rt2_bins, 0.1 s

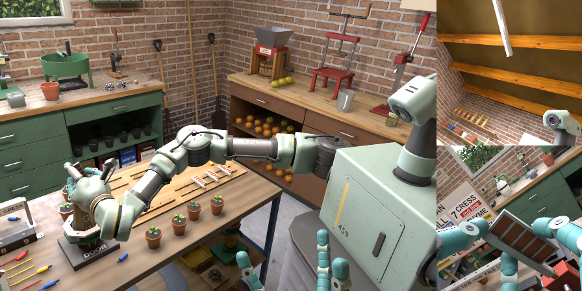R 702 -389 328, 44 -90 0, -36 -18 -92, 41, tips 0 -31 148, 28 18 147, -18 10 148. L 340 117 474, 5 -56 83, -6 82 56, 142, tips 0 82 147, 71 -41 147, -71 -41 147. Base. Camera 557 379 813, -27 -84 -48, -96 28 5

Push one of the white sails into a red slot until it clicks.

0 130 125 128 129 128 127 208 128 128 128 128 128 128 128 128 128 128 128 128 128 128 128 0 128 128 128 128 128 128 128 128 128 128 128 128
